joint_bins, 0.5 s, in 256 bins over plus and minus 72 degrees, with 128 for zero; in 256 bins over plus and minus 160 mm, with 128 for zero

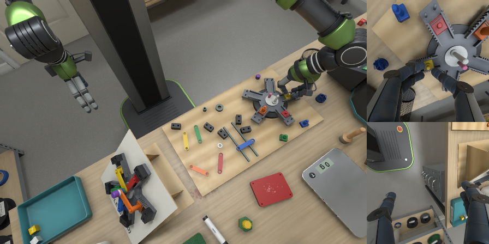R joints 0 -43 129 0 -109 0, 191 -221 164, 29 0 -96, 96 0 29, 126, tips 0 -75 146, 12 74 147, -12 74 147. L joints 26 31 35 13 -103 23, 502 405 61, -2 4 -100, -65 -76 -2, 12, tips 0 15 145, 12 -14 146, -12 -14 146. Torso joints 769. Base. Camera 685 -86 697, -40 15 -90, 50 86 -8

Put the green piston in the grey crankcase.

128 128 128 128 128 128 255 128 128 128 128 128 128 128 128 128 127 116 163 145 116 160 42 128 131 128 128 125 128 128 124 128 128 128 128 128
